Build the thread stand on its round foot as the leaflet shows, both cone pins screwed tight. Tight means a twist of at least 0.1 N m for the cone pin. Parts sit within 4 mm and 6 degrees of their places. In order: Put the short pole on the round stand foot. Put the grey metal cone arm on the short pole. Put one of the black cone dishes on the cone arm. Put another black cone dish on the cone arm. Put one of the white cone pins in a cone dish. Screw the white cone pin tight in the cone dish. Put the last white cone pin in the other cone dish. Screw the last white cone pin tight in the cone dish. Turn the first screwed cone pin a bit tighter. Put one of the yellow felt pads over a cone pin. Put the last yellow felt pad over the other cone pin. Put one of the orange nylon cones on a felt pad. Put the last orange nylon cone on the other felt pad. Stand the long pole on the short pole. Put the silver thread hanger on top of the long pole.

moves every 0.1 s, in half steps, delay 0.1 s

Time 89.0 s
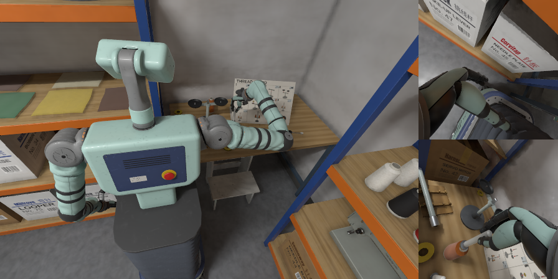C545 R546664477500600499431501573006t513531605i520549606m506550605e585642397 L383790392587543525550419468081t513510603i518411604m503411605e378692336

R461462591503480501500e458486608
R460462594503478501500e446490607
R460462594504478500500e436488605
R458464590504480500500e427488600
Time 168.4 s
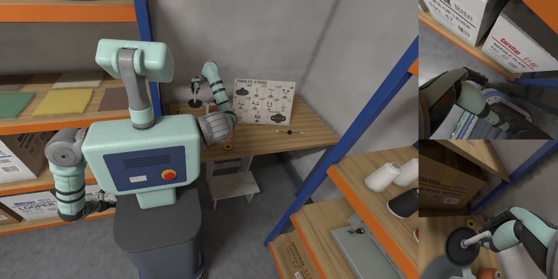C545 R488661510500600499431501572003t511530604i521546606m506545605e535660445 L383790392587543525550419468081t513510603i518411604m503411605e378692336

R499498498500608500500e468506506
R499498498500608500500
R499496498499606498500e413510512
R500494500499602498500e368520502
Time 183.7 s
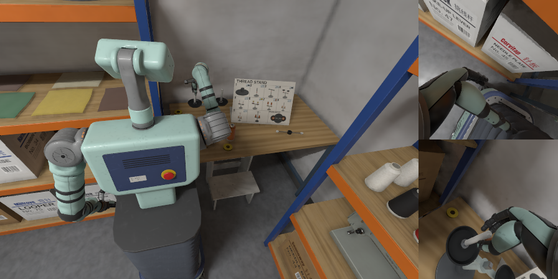C545 R488661510501600500469500595018t512523604i521555605m505554605e522667443 L383790392587543525550419468081t513510603i518411604m503411605e378692336

R499496498499494503500
R499496498t500502500
Rt500505500i499497500m501496500
hold
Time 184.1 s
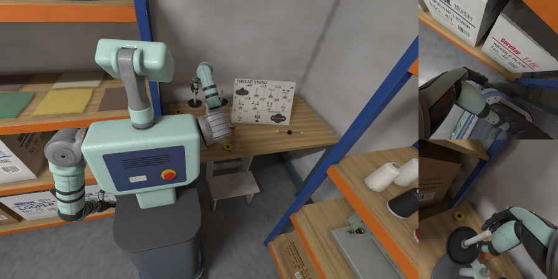C545 R488661510499600500458500591020t512523604i521556605m505556605e524667443 L383790392587543525550419468081t513510603i518411604m503411605e378692336

Rt500504500i500497500
Rt500503500i500497500m500496500
Rt500503500i500497500
Rt500503500i500496500m500496500
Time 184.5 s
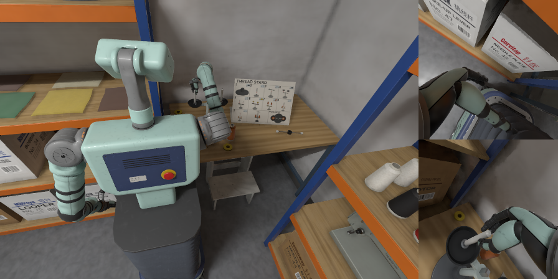C545 R488661510499600500458500591011t513528604i520552605m506551605e524667443 L383790392587543525550419468081t513510603i518411604m503411605e378692336

Rt500504500i500496500m500496500
R501498497500502500500t500499500i500499500m499500500
R501498497500534500500t501504498m500499499
R501498497499574498500t501509497i499498499m500497498
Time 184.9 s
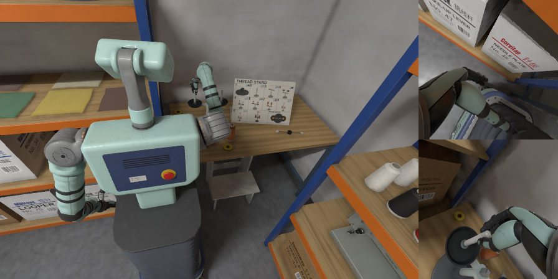C545 R488661510499600500459500591008t513529605i520550605m505549605e524667443 L383790392587543525550419468081t513510603i518411604m503411605e378692336

R499498498499592498500t501511496i499496498m500496498e438508500
R499498498500598500500t501509497i499495498
R499496498502600499500m499496498
R499496498501600497500t503508498
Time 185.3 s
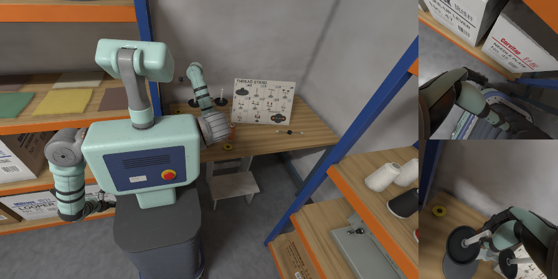C545 R488661510499600499521501598005t512531603i520550605m505548605e512668443 L383790392587543525550419468081t513510603i518411604m503411605e378692336

R501496497499598498500
R501498497499594498500m500496499
R498498496500564496500
hold
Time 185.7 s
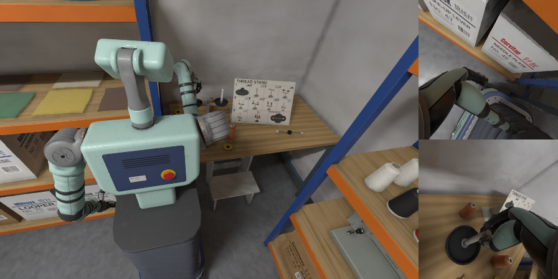C545 R488661510498600500582502557004t512532604i520550605m505547604e488663442 L383790392587543525550419468081t513510603i518411604m503411605e378692336

Rt503507498m500498499
R505498497500500500500t502505498
hold
hold
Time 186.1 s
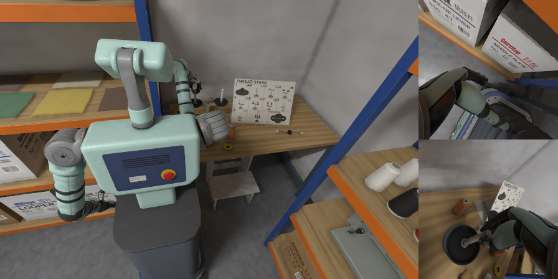C545 R488661510500600500588500548004t512532604i520550605m505547604e485661442 L383790392587543525550419468081t513510603i518411604m503411605e378692336

hold
R502498499500456500500t501503500i499498500m500499500
R502496499501410502500t500501500i500501500m500500501
R505496497501392502500t500499500m500501500e613536507
